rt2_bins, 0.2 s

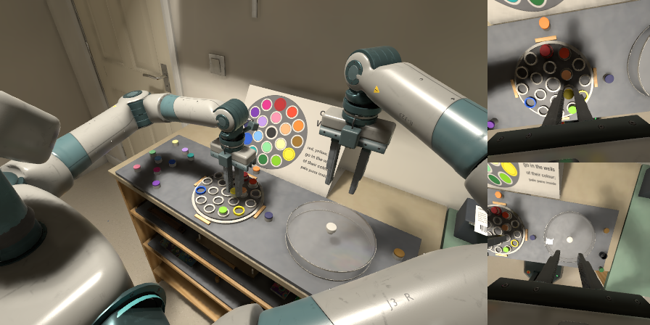R 560 -270 247, 0 0 -100, 0 -100 0, 44. L 536 27 84, 0 1 -100, 0 -100 -1, 25. Base. Camera 54 -364 664, 64 47 -61, 58 -81 -1

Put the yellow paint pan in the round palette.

0 128 128 128 128 128 128 167 117 114 121 128 128 128 255 128 128 128
